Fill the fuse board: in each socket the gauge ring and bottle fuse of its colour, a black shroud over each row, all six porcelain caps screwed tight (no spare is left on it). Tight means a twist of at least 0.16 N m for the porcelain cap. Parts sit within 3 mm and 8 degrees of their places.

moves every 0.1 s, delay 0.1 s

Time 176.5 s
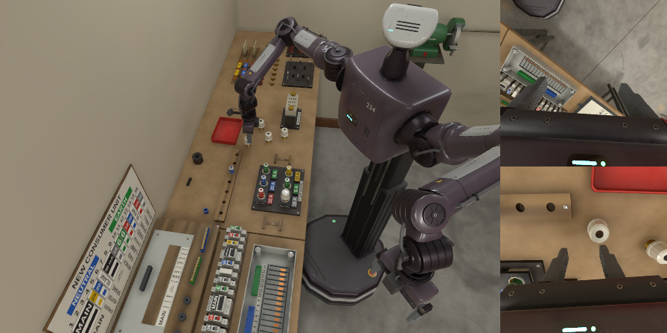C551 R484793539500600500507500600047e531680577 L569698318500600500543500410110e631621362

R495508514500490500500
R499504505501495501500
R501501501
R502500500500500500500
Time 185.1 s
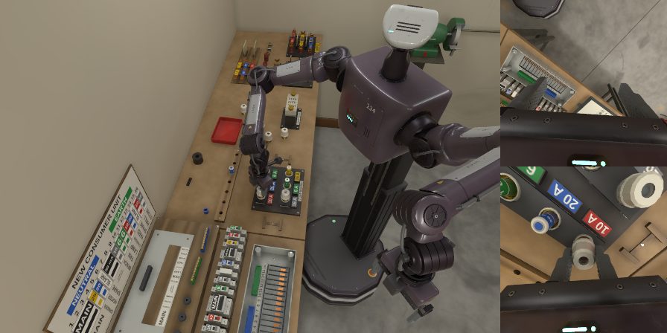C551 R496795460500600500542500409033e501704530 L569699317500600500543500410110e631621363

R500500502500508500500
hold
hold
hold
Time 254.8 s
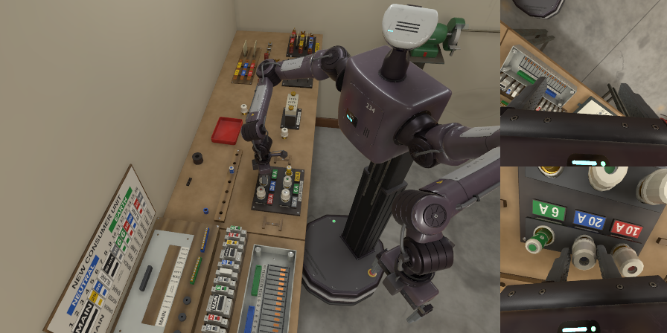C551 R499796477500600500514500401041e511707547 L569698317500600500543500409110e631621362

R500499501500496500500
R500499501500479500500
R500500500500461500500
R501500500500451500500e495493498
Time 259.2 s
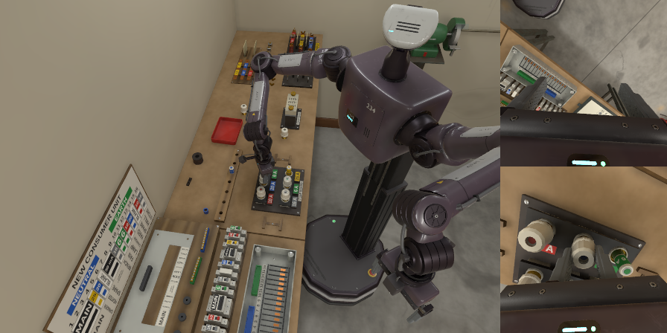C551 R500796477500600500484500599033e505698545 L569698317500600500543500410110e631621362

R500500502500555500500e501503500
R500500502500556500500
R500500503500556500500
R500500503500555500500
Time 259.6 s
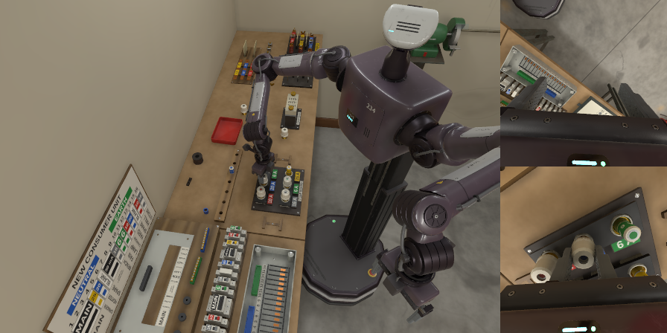C551 R499796477500600500563500578033e506700545 L569699317500600500543500410110e631621362

R500500503500555500500
R501500503500555500500
R501500503500555500500
R501500504500555500500e502504500
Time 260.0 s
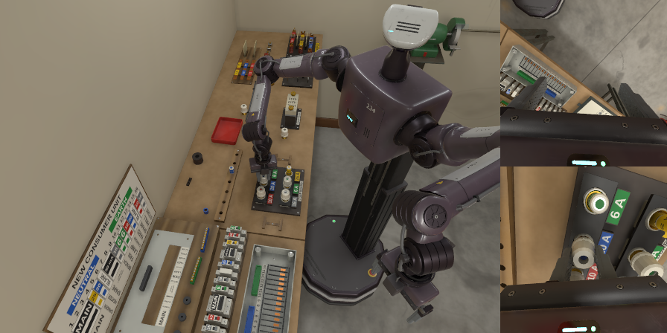C551 R499796476500600500600500505033e508703546 L569699317500600500543500410110e631621362

R501500504500555500500e502504500
R502500503500555500500e502505500
R502500503500554500500
R502500503500551500500
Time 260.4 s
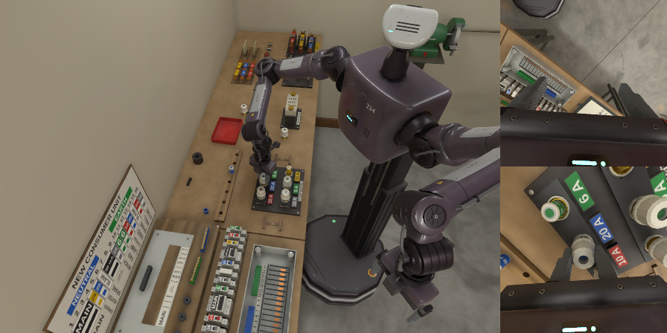C551 R499796476500600500571500429033e509705547 L569699317500600500543500410110e631621362

R502500503500545500510
R502500503500528500508
hold
hold
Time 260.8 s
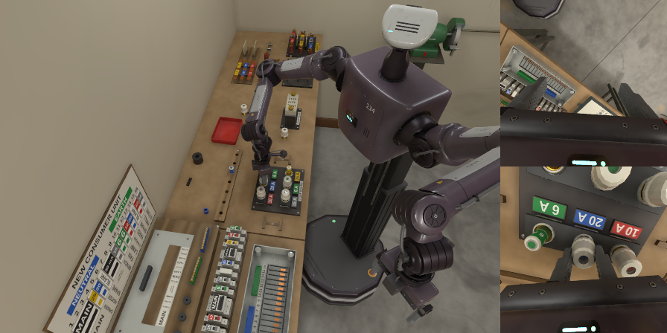C551 R499796477500600500515500401033e510708547 L569698317500600500543500410110e631621363

hold
hold
R501499500500497500500
R501499500500480500500
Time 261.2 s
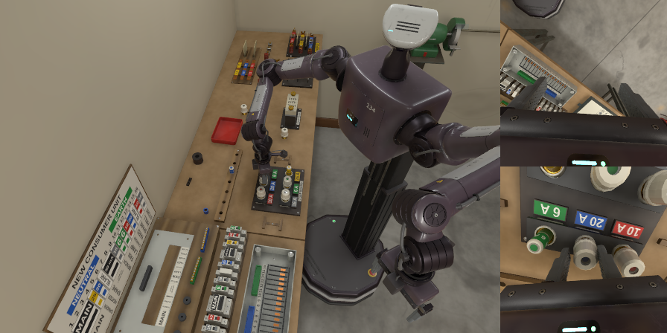C551 R499796477500600500514500401041e511708547 L569698317500600500543500409110e631621362

R501499500500461500500
R501500501500451500500e495493498
R501500501500447500500
R500499501500445500500
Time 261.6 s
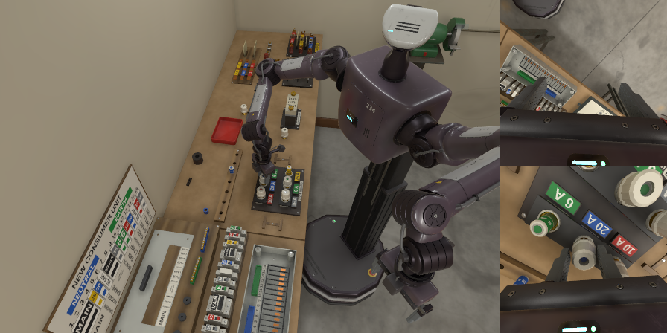C551 R499796477500600500560500420041e509706547 L569698317500600500543500410110e631621362

R501499501500445500500
R501499501500445500500
R501500501500445500500
R500500501499445500500e496492498
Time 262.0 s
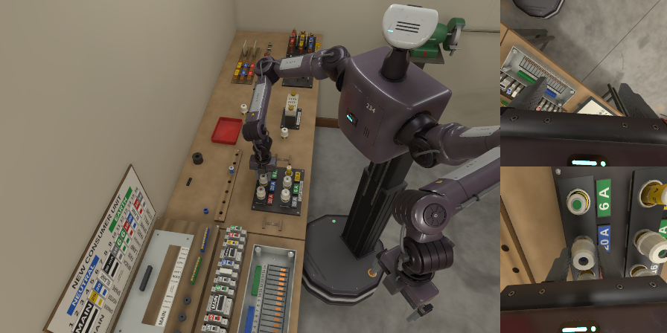C551 R499796477500600500600500491041e508704546 L569698317500600500543500410110e631621362

R500499501499445500500
R501499501500445501500
R502500501500445501500
R501499501500445500500
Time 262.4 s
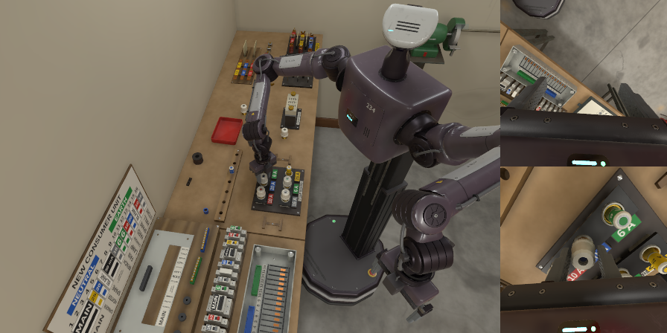C551 R499796477500600500574500568041e507701546 L569698317500600500543500410110e631621362

R500499501500445500500e495492496
R500500501500445500500
R501500501500445500500
R501500501500445500500
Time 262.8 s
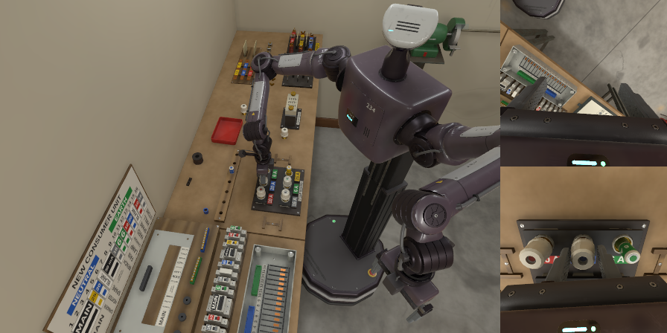C551 R499796477500600500499500600041e505698545 L569698317500600500543500410110e631621362

R501499501500445500500
R501499501500445500500
R501499500499446500500e495490496
R501500501499448500500
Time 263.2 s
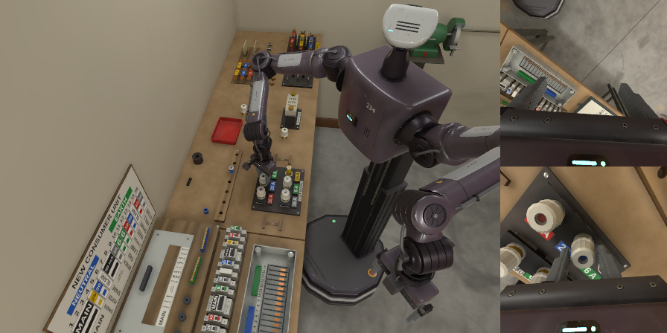C551 R499796477500600500425500566041e504696544 L569698317500600500543500410110e631621362

R500499501500454501500
R501499501500473500500
R501500501500491500500
R500500501
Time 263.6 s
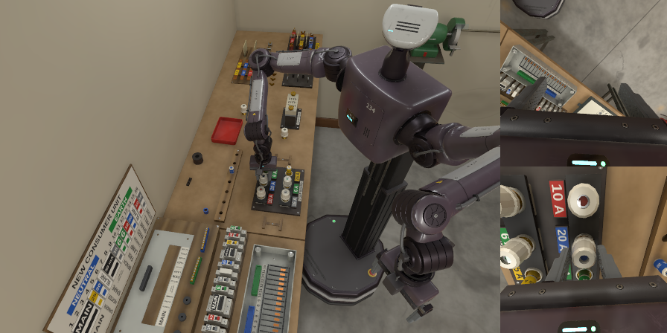C551 R499796477500600500400500509041e503693543 L569698317500600500543500410110e631621362

R500499501500500500460
hold
hold
R501500501
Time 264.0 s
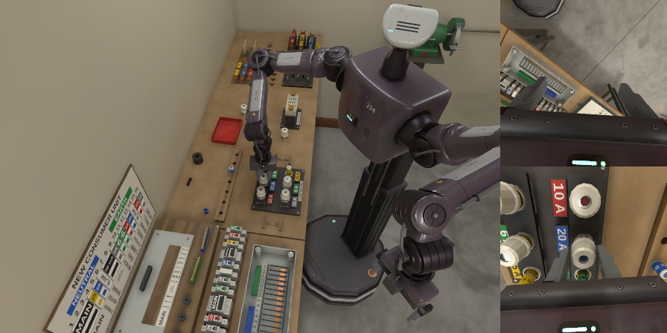C551 R499796477500600500400500508041e503693543 L569698317500600500543500410110e631621362

hold
hold
R501500501500504500500
R501500501500520500500
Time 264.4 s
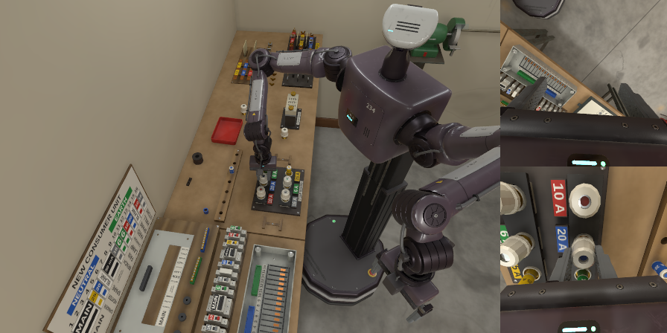C551 R499796477500600500400500508033e503693543 L569698317500600500543500410110e631621362

R501500501499538500500
R501500501499549500500
R501500501500553500500
R500500501500555500500
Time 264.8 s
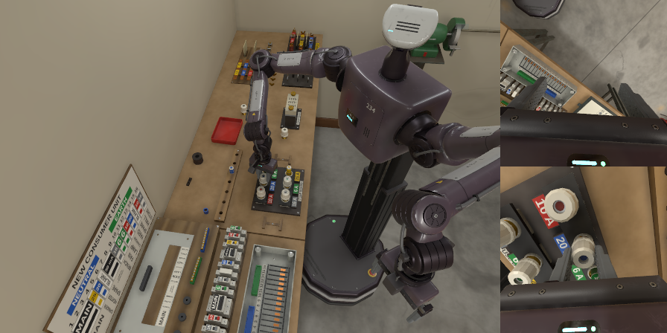C551 R499796477500600500422500563033e504696544 L569698317500600500543500410110e631621362

R500500501500555500500
R500500501500555500500e501504500
R500500502500555500500
R500500502500555500500
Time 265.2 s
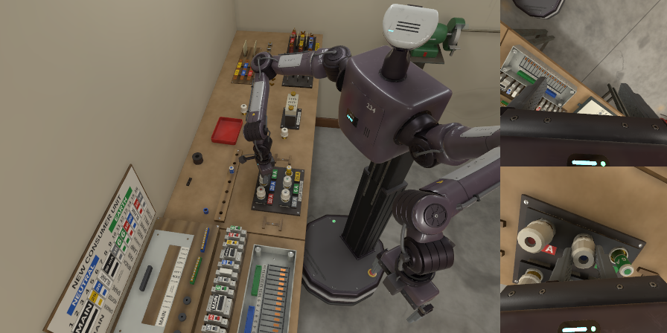C551 R500796477500600500494500600033e505698545 L570698317500600500543500410110e631621362

R500500502500555500500
R500500503500555500500
R500500503500555500500
R500500503500556500500e502504501
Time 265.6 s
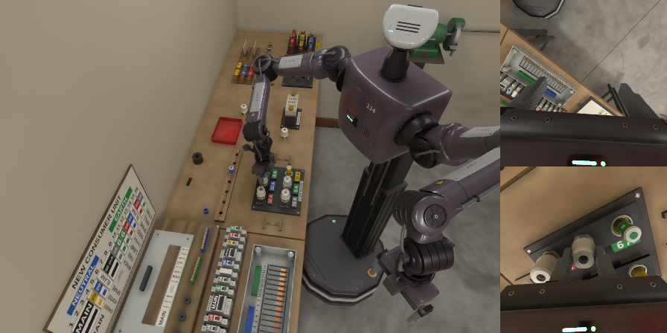C551 R499796477500600500562500578033e507701546 L569699317500600500543500410110e631621362

R500500503500555500500
R501500503500555500500
R501500504500555500500
R501500504500555500500
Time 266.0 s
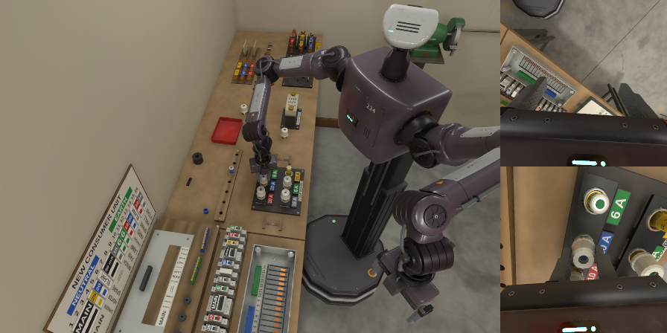C551 R499796476500600500600500506033e508703546 L569699317500600500543500410110e631621362

R501500504500555500500e502504500
R502500504500555500500e501503500
R502500503500555500500
R502500503500552500500
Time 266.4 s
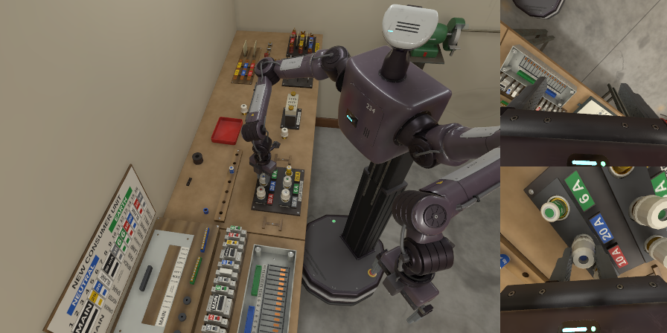C551 R499796476500600500571500430033e509705547 L569699317500600500543500410110e631621362

R502500503500546500500
R502500503500529500500
hold
hold
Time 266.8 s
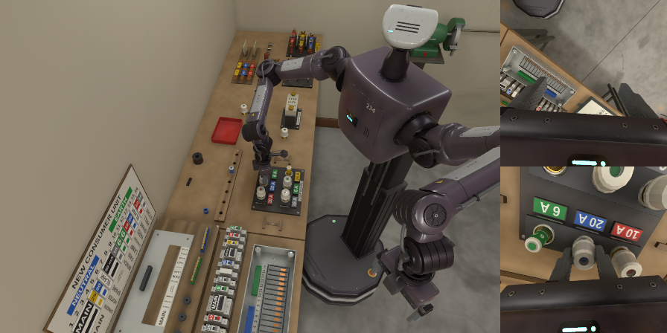C551 R500796477500600500516500401034e510708547 L570698317500600500543500410110e631621363

hold
R500500502500501500510
hold
R500500502500500500500
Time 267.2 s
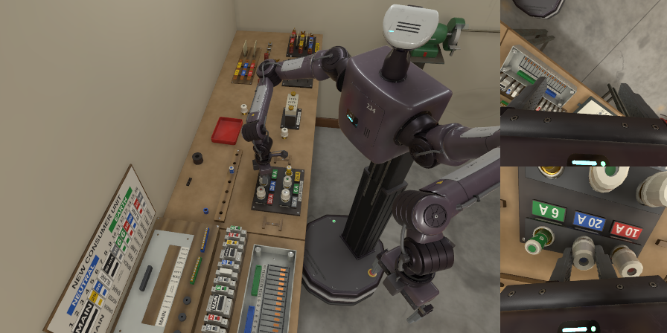C551 R500796477500600500514500401033e510708547 L569699317500600500543500410110e631621362

hold
hold
hold
R501498501500499500500
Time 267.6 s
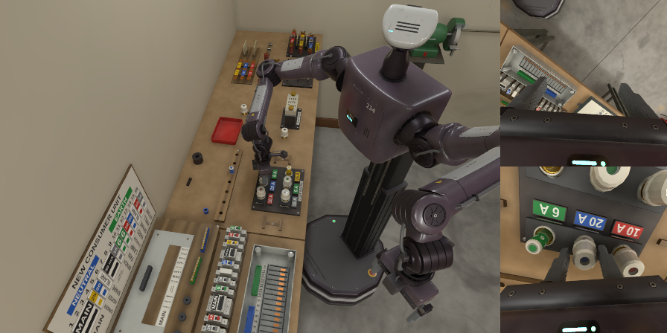C551 R499797477500600500514500401043e510708547 L569698317500600500543500409110e631621363

R501494501500493500500
R501489501500486500504e494488499
R501480502500473500500e489475501
R502474506500462500500e487464502
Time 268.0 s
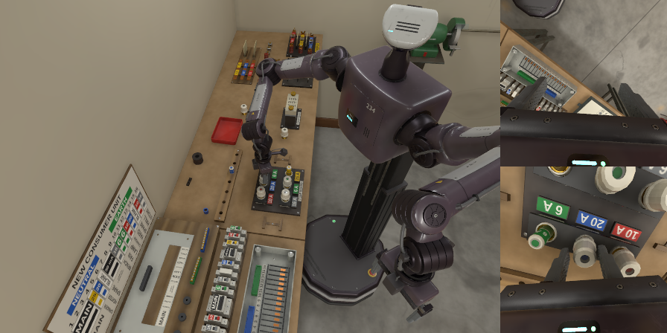C551 R499793477500600500530500405043e508702547 L569698317500600500543500410110e631621362

R508480521500457500500e498466516
R514489535500454500500
R518497543500450500500
R518501544500447500500
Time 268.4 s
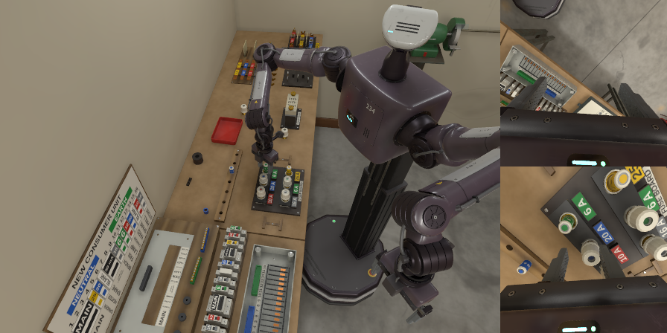C551 R502786485500600500577500437047e509692555 L569699317500600501543500409110e631621362

R517502542500445500500
R516503539500445500500
R515503537500446500500
R514503535500447500500
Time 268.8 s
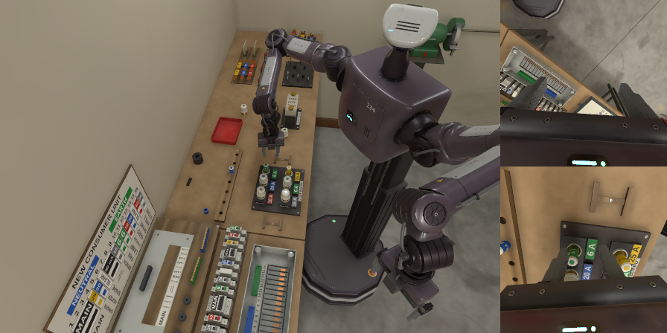C551 R509787504500600500599500513047e522686570 L569698318500600500543500410110e631621362

R515503535501447500500
R515503535500447500500
R515503535500448500500
R514504536500448501500
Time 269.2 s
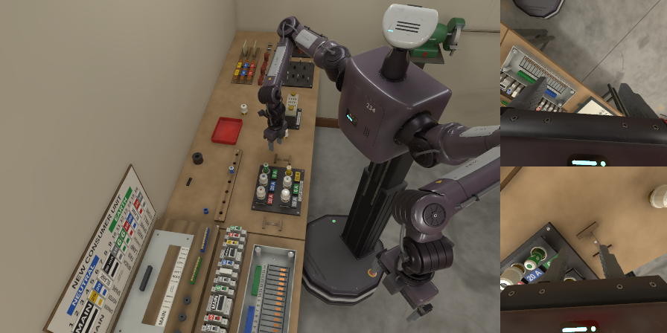C551 R515788519500600500559500581047e535679579 L569698317500600500543500410110e631621362

R514504535500448501500
R515504535500449500500e528483508
R515504536500449500500e522480504
R515505537500448500500e513474500
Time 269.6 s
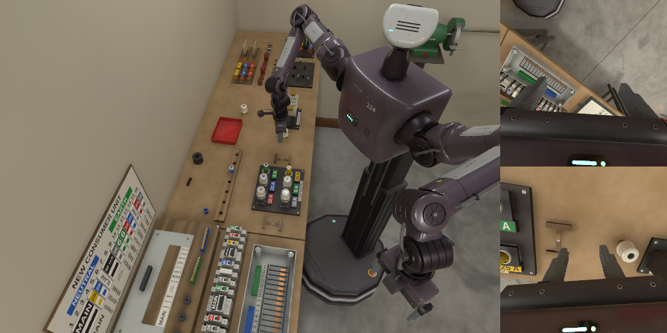C551 R521790537500600500477500597047e551668585 L569698318500600500543500410110e631621362

R516508539500449500500
R515510537500453500500
R512510530500462500500
R508509518500477500500
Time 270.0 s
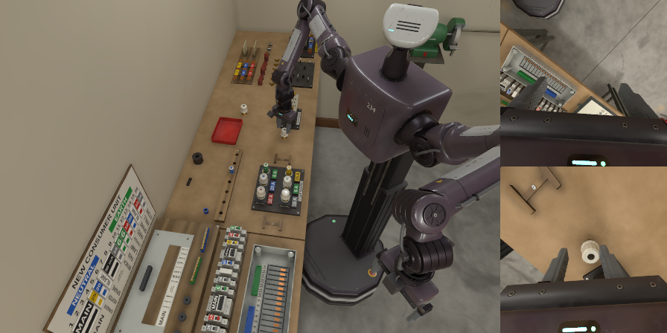C551 R527794553500600500418500557047e553660584 L569698317500600500543500410110e631621362

R504506507500489501500
R502503502
R501500500500499500500
hold
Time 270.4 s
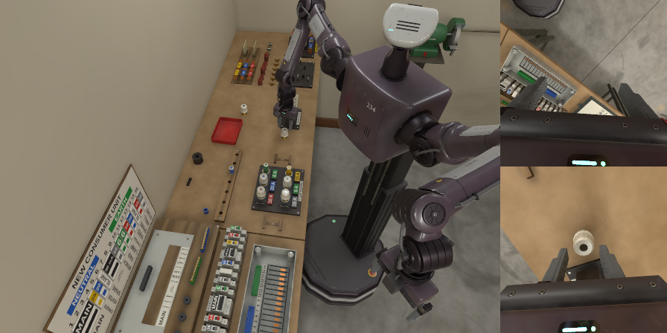C551 R528797556500600500410500544047e553660584 L569698318500600500543500410110e631621362

hold
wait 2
R501500499
hold
hold
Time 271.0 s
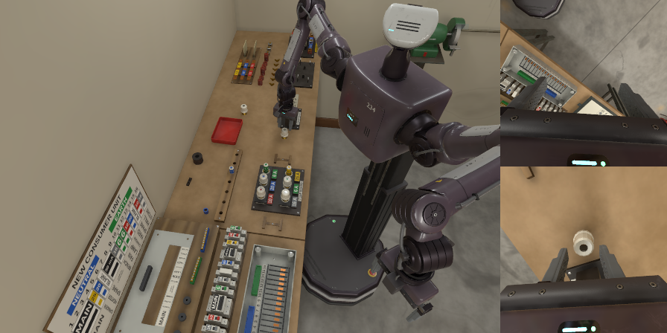C551 R528797556500600500410500543047e552661584 L569698318500600500543500410110e631621362

hold
R501504500
R500509500
R500515500
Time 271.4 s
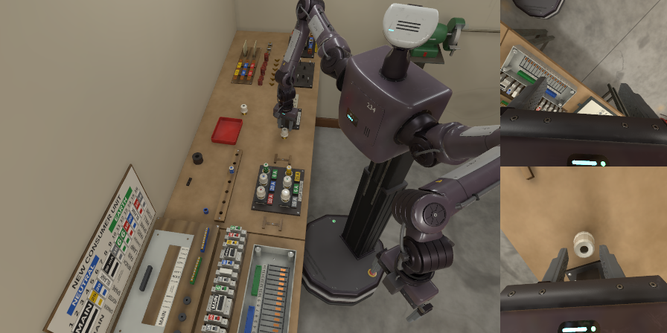C551 R528798556500600500410500543047e552661584 L569698317500600500543500410110e631621362

R501519501500500500478
R501516500
R501510500500500500460
R501504501500500500460
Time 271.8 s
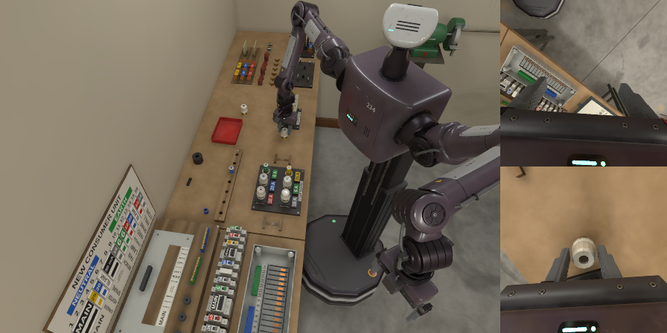C551 R528805556500600500410500543035e547667583 L569698318500600500543500410110e631621362

hold
hold
R501501500
R501497500
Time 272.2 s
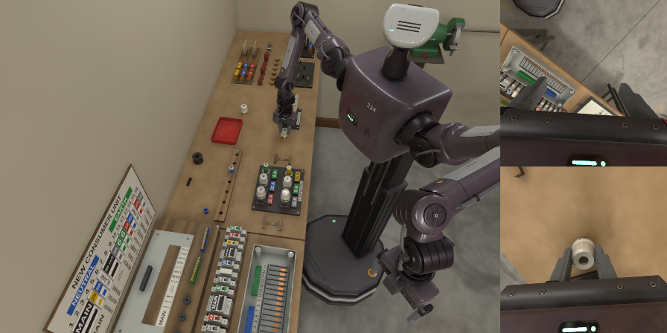C551 R528805556500600500410500543033e546667583 L569698317500600500543500410110e631621362

R501491497500497500500
R501483483500488500500
R501477468500478500500
R501476456500470500500
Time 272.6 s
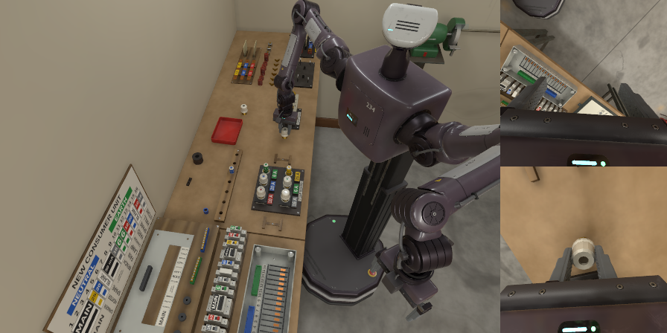C551 R528800551500600500405500532033e548665583 L569698318500600500543500410110e631621362

R500478449500465500500
R499480447500464500500
R500481448500466500500
R500482448500465500500
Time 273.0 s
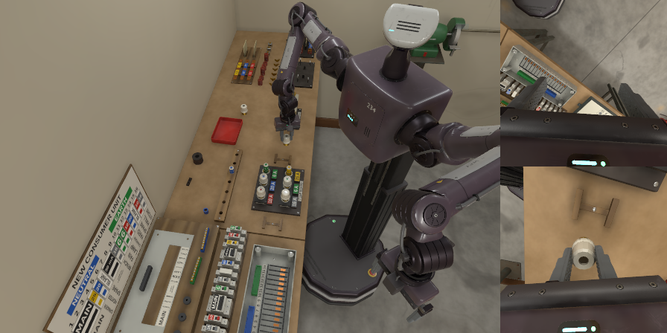C551 R528791529500600500402500480033e544668583 L569698317500600500543500410110e631621362

R500483447500463500500
R500484447500460500500
R500485448500458500500e455542467
R500488451500462500500e455536460
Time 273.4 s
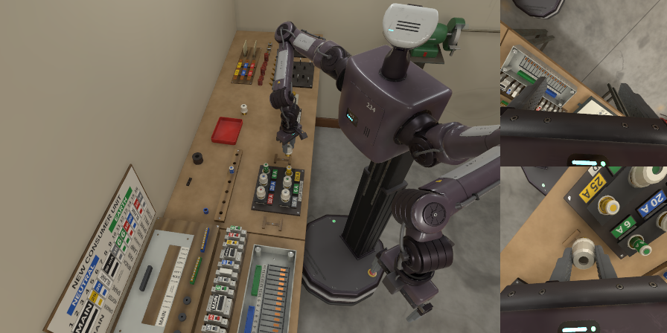C551 R528783505500600499430500429033e531685576 L569698318500600500543500410110e631621362

R500493458500469501500e460525458
R501499473500480500500e473513469
R501503488500490500500e486504483
R502503497
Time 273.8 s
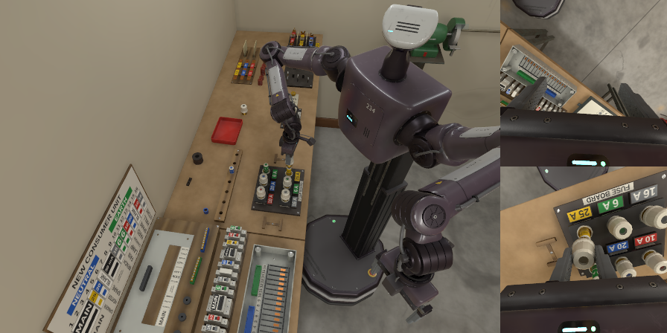C551 R528782489500600500465500406033e514696559 L569699317500600500543500410110e631621362

hold
hold
hold
hold
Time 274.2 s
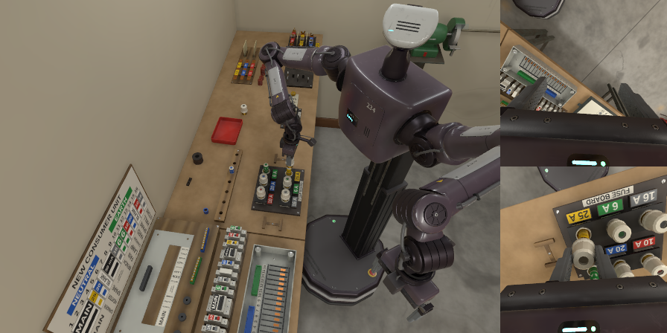C551 R529782489500600500465500406033e514696559 L569698318500600500543500410110e631621362

hold
hold
R500500502
hold
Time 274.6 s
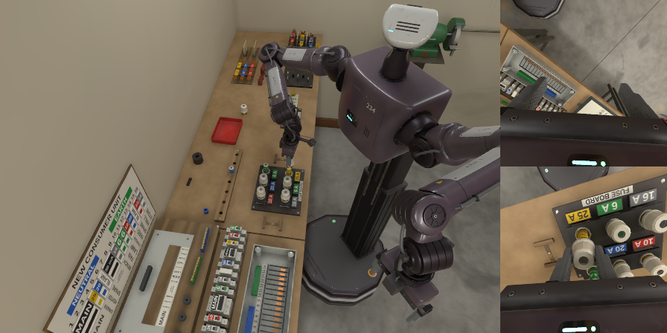C551 R528782489500600500465500406033e514696559 L569698317500600500543500410110e631621362

hold
R501499501
hold
R501502501
R501506501
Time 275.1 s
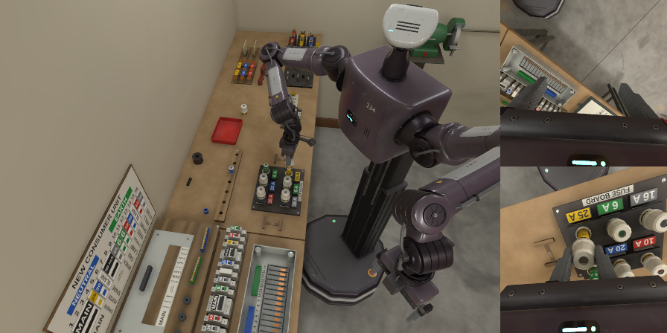C551 R528782489500600500465500406033e514696559 L569698317500600500543500410110e631621362

R501512501e497499496
R501519501e497501494
R500519501
R501513501
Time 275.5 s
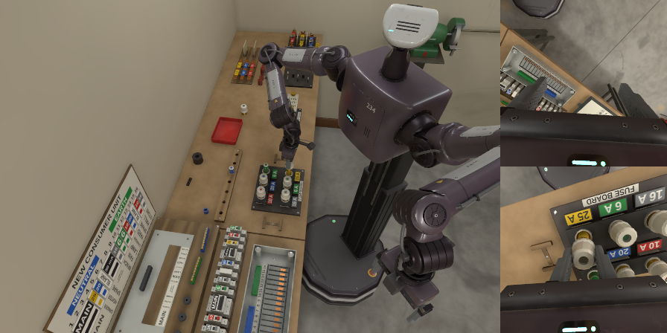C551 R528789489500600500465500406033e513696558 L569698317500600500543500410110e631621362

R501506501
R501502501
hold
hold
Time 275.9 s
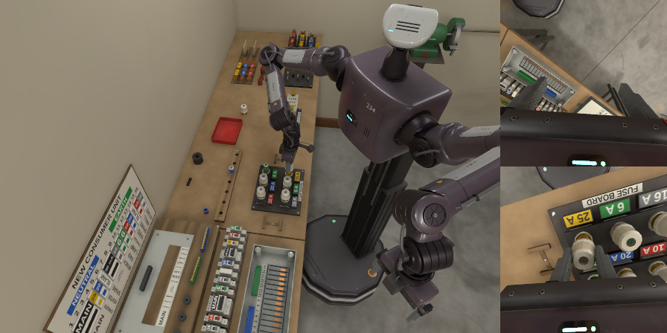C551 R528791489500600500465500406033e513698558 L569698317500600500543500410110e631621362

R501503501
R500507501
R500509501
R501507501500503500500
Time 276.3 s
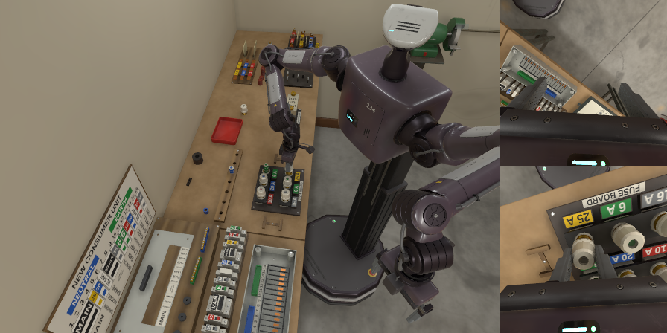C551 R528794489500600500465500406033e514698558 L569698317500600500543500410110e631621362

R501504501500518500500
R501501501500534500500
R501501501500546500500
R501501501500553500500
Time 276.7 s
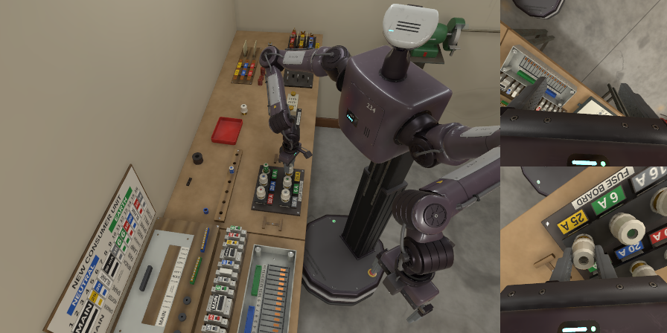C551 R528795489500600500434500424033e514700558 L569698317500600500543500410110e631621362

R501501501500555500500
R501501501500556500500
R501501501500556500500
R501501501500556500500e500501501
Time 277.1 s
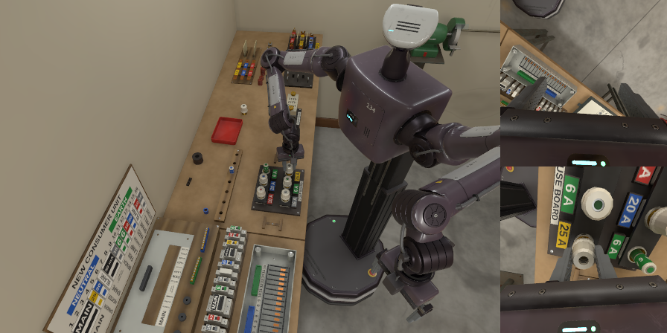C551 R528795489500600500400500497033e515701558 L569698317500600500543500410110e631621362

R501501501500556500500
R501501501500556500500
R501501501499556500500
R501501501500556500500
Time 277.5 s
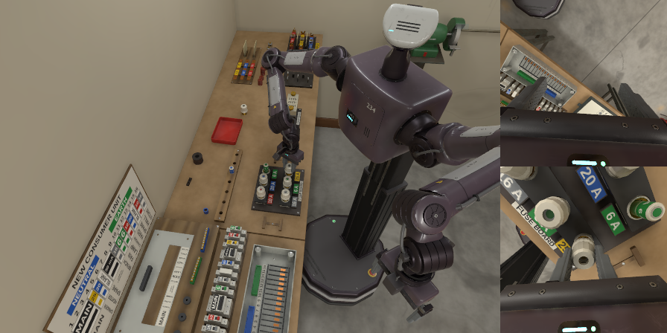C551 R528795489500600500439500579033e516703559 L569698317500600500543500410110e631621362

R501501501500555500500
R501501501499555500500
R501501501500556500500
R501501501500556500500e500502500
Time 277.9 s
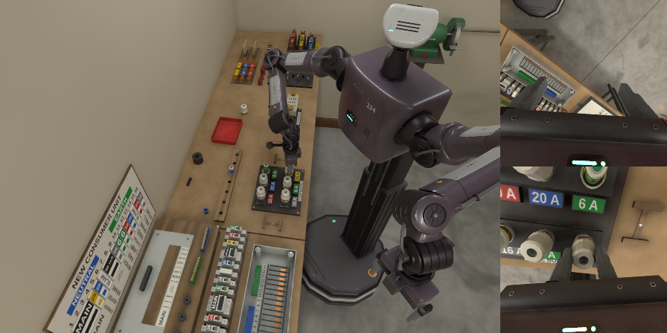C551 R528795489500600500507500600033e517704559 L569698317500600500543500410110e631621362

R501501501499556500500
R501501501500556500500
R501501501500556500500
R501501501499556500500
